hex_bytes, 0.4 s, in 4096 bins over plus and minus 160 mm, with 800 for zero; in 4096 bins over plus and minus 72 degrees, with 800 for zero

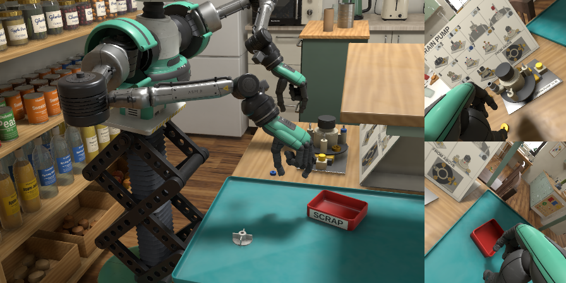R 160 455 876, 0 100 -1, 96 0 -29, 22, tips 15 21 124, 15 73 125, 6 43 74, -10 40 66, -21 39 60. L 219 437 1248, 0 100 0, -96 0 29, 23, tips 15 -20 125, 15 -73 126, 6 -44 73, -10 -40 65, -21 -39 58. Base. Camera 558, -2 39 92, 100 5 0

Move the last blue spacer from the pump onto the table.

800800800800800800C5F8008008008008008008008008008008008008008008008B34956F28038009BFC2E8008008008008008008008008008008008007F880180C800800800
